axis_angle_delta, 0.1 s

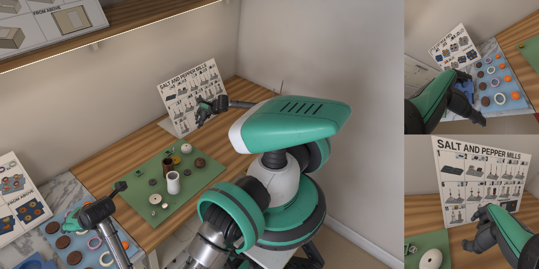R 586 -235 115, 24 34 -91, 81 -59 -1, 34, tips 15 13 124, 15 81 125, 6 43 74, -10 41 66, -21 40 59. L 342 480 239, 0 0 -100, -96 -26 0, 96, tips 15 12 123, 21 -106 124, 4 -106 125, -13 -107 122, -28 -104 102. Base. Camera -231 600 1037, 52 -55 -65, -73 -69 0

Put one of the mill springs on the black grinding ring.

right position: 0.6 5.3 -1.9; rotation: 0.03 -0.03 1.00 9.8; thumb: 0.0 0.0 0.0; index: 0.0 0.1 0.0; middle: -0.1 0.0 0.0; ring: 0.0 0.0 0.0; little: 0.0 0.0 0.0
left position: 0.0 0.0 0.0
